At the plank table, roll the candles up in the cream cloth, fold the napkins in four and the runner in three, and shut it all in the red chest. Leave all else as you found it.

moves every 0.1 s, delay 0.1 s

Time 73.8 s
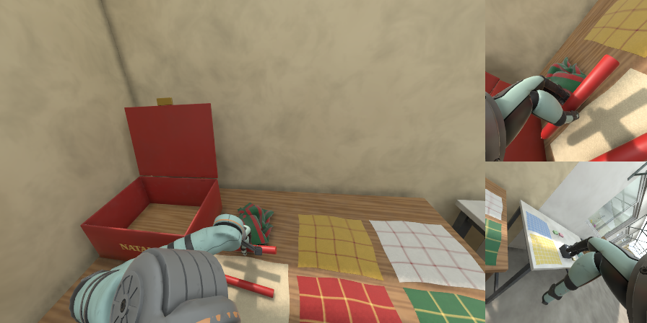C528 R642585220525596515581471552080t513490603i518589604m503590605e588566133 L491639358500600501474500403017t513477604i518450605m503446604e417599304 E569526

L496513489499504500500
L498507494
hold
hold
hold
hold
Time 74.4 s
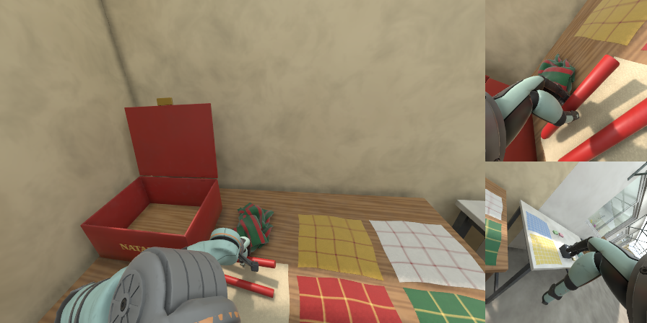C528 R642585220525596515580471552080t513490603i518589604m503590605e588566133 L490644355500600500471500404017t513477604i518450605m503446604e416599301 E569526

hold
L499498500
L499499501
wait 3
L500498499
L501498499 B500500501
L502498499 B500500502
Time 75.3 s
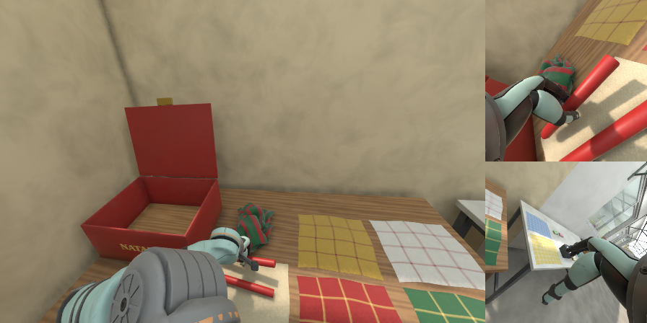C528 R642585220525596515581471552080t513490603i518589604m503590605e589566133 L491644355500600500471500404017t513477604i518450605m503446604e416600301 E569526

L503498500500501500500 B499500503
L504498500 B499501504
L504498499501501499500 B499501505
L505499499 B499500506
L507499499500501500500 B499500507
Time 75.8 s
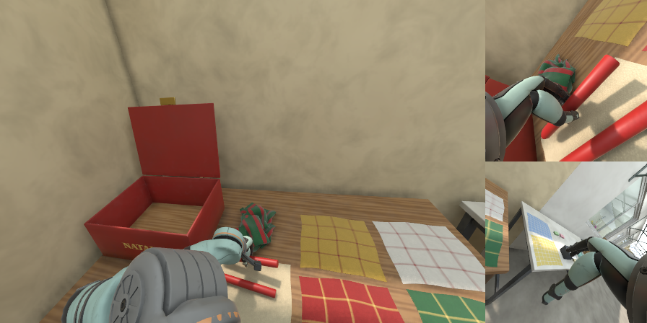C528 R642585220525596515580471552080t513490603i518589604m503590605e589566133 L493644355500600500469500405017t513477604i518450605m503446604e417601302 E569526

L508498499500502500500 B498501508
L509498499500502500500 B498501508
L509498500500502500500 B498501509
L511498500500502500500 B498501510
L512499499500502500500 B498501511
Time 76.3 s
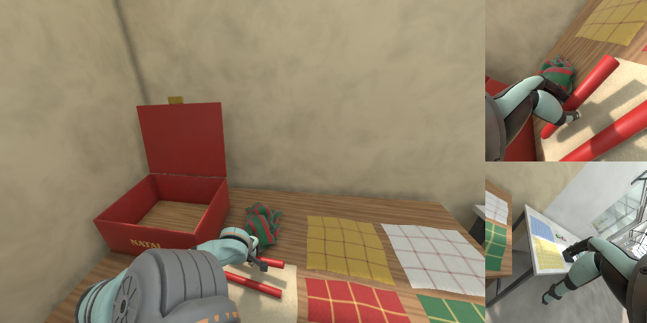C528 R642585220525596515580471552080t513490603i518589604m503590605e589566133 L498644355500600500466500406017t513477604i518450605m503446604e421604306 E569526

L512499498500502500500 B498501512
L513498498500503499500 B498501513
L514498498500503499500 B497501514
L515498498500503500500 B497501514
L516498497500503500500 B497502515
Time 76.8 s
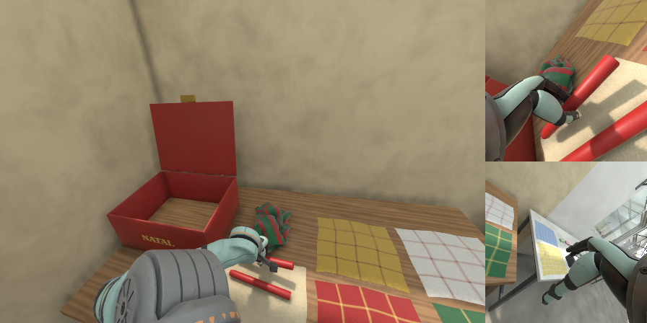C528 R642585220525596515581471552080t513490603i518589604m503590605e589566133 L506644354500600500462500408017t513477604i518450605m503446604e426607310 E569526

L517498497500503500500e513505511 B497502516
L518499498500503500500e513505512 B497501516
L518499497500503500500 B497501517
L519498496500504499500 B496502518
L520498496500504499500 B496502518
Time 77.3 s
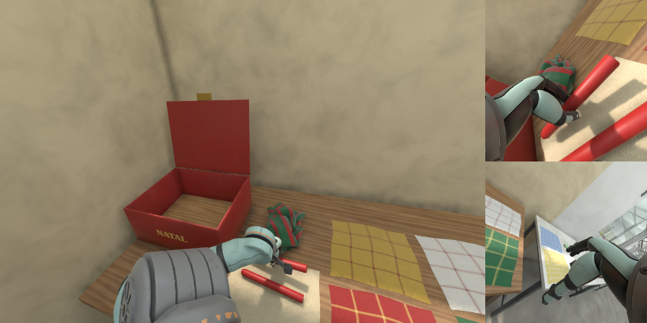C528 R642585220525596515581471552080t513490603i518589604m503590605e588566133 L517644353500600500456500410017t513477604i518450605m503446604e433611315 E569526

L519498495500504500500 B496502518
L520498495499504500500 B496502519
L522498495499504500500 B496502520
L522498494500504499500 B496501521
L522498493500504499500 B496501521
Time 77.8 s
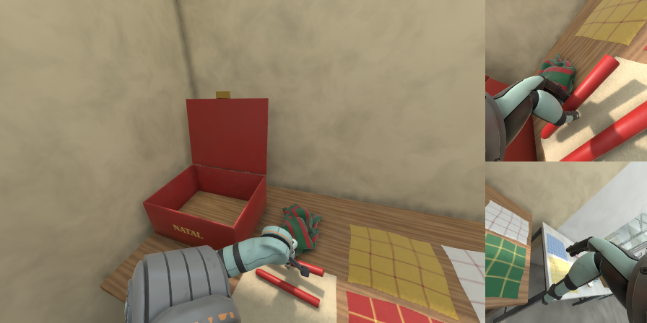C528 R642585220525596515581471552080t513490603i518589604m503590605e589566133 L529644350500600500449500414017t513477604i518450605m503446604e444615319 E569526

L523498493500504500500 B496502521
L523498493500504500500 B496502522
L523498492500505499500e521503507 B496502523
L523498492500505499500e521503507 B495502523
L523498492500504500500e522504505 B495502523
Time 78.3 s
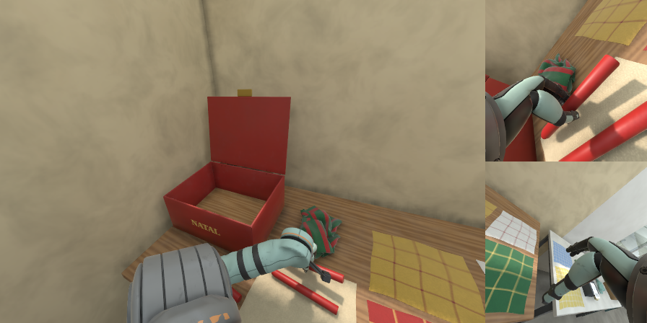C528 R642585220525596515581471552080t513490603i518589604m503590605e588566133 L542644346500600500442500418017t513477604i518450605m503446604e456619323 E569526

L523498490500504500500 B495502523
L524498489500505499500 B495502523
R499499499 L524499489500505499500 B496503524
L524498489500505500500 B496503524
L524498489500505500500 B495502524
